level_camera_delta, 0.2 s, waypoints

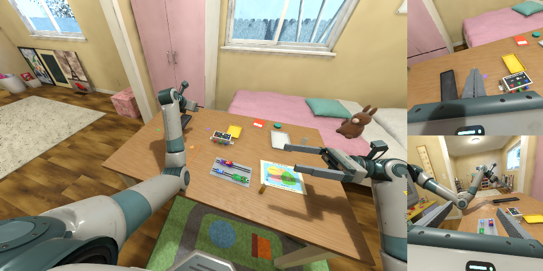R 314 378 307, -96 7 27, 28 28 92, 128. L -45 425 704, 39 63 67, 86 0 -50, 0. Base. Camera 615, 0 67 74, 100 0 0

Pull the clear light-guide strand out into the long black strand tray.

R500500500500500500500 L462500560501491500501 B500500500
